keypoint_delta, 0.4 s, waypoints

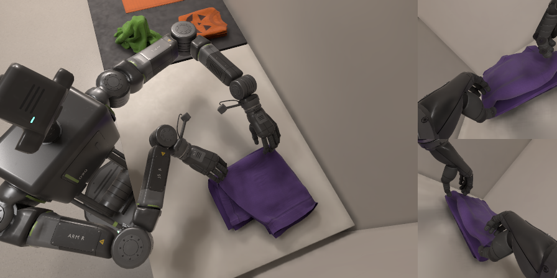R 37 798 257, 36 92 -15, 85 -39 -35, 39, tips 15 20 125, 21 74 126, 4 74 125, -13 74 122, -27 77 110. L 203 799 346, 20 92 -33, -48 39 79, 40, tips 15 -20 125, 21 -74 126, 4 -74 125, -13 -75 121, -28 -77 110. Base. Camera 1682, 1 91 42, 100 -2 0

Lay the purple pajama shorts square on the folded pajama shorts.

R483462504478505509502503501t500492500i500508500m500508500r500508500l500508500 L485462517488505520502502498t500509500i500492500m500492500r500492500l500492500
